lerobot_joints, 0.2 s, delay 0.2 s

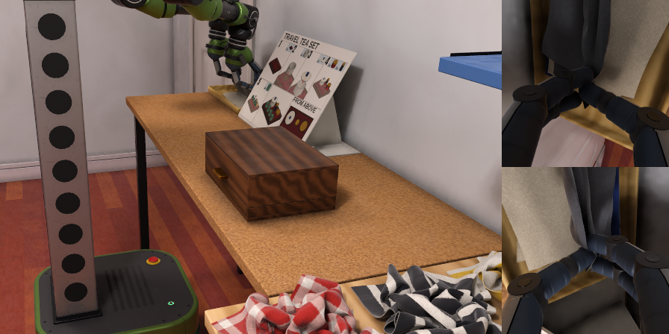R joints -42 20 59 11 -86 39, 496 125 854, 47 7 -88, 88 -1 47, 0, tips 0 -1 143, 12 9 147, -12 13 144. L joints 14 0 85 1 -98 -15, 493 298 854, 47 -6 -88, -88 -2 -47, 0, tips 0 3 140, 12 -2 147, -12 -10 142. Torso joints 781. Base. Camera -164 -1586 1263, 34 87 -35, 94 -35 3
{"right_j1.pos": -41.5, "right_j2.pos": 20.5, "right_j3.pos": 58.7, "right_j4.pos": 10.5, "right_j5.pos": -85.8, "right_j6.pos": 38.5, "right_grip.pos": 0, "right_thumb_x.pos": 0.0, "right_thumb_y.pos": -0.7, "right_thumb_z.pos": 143.3, "right_index_x.pos": 11.5, "right_index_y.pos": 9.3, "right_index_z.pos": 147.4, "right_middle_x.pos": -11.5, "right_middle_y.pos": 13.1, "right_middle_z.pos": 144.3, "left_j1.pos": 14.1, "left_j2.pos": 0.4, "left_j3.pos": 85.2, "left_j4.pos": 0.6, "left_j5.pos": -97.8, "left_j6.pos": -15.1, "left_grip.pos": 0, "left_thumb_x.pos": 0.0, "left_thumb_y.pos": 2.9, "left_thumb_z.pos": 140.4, "left_index_x.pos": 11.5, "left_index_y.pos": -1.6, "left_index_z.pos": 147.3, "left_middle_x.pos": -11.5, "left_middle_y.pos": -9.9, "left_middle_z.pos": 142.2, "t1.pos": 781.5, "forward.pos": 0.0, "left.pos": 0.0, "turn_left.pos": 0.0}

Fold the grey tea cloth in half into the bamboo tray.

{"right_j1.pos": -42.0, "right_j2.pos": 20.5, "right_j3.pos": 55.9, "right_j4.pos": 12.2, "right_j5.pos": -84.8, "right_j6.pos": 38.5, "right_grip.pos": 0, "right_thumb_x.pos": 0.0, "right_thumb_y.pos": 21.2, "right_thumb_z.pos": 128.4, "right_index_x.pos": 11.5, "right_index_y.pos": -16.5, "right_index_z.pos": 134.2, "right_middle_x.pos": -11.5, "right_middle_y.pos": -1.5, "right_middle_z.pos": 137.6, "left_j1.pos": 14.6, "left_j2.pos": -0.4, "left_j3.pos": 83.3, "left_j4.pos": 0.2, "left_j5.pos": -97.4, "left_j6.pos": -15.6, "left_grip.pos": 0, "left_thumb_x.pos": 0.0, "left_thumb_y.pos": -12.3, "left_thumb_z.pos": 131.2, "left_index_x.pos": 11.5, "left_index_y.pos": 21.6, "left_index_z.pos": 133.9, "left_middle_x.pos": -11.5, "left_middle_y.pos": -2.9, "left_middle_z.pos": 139.2, "t1.pos": 781.5, "forward.pos": 0.0, "left.pos": 0.0, "turn_left.pos": 0.0}
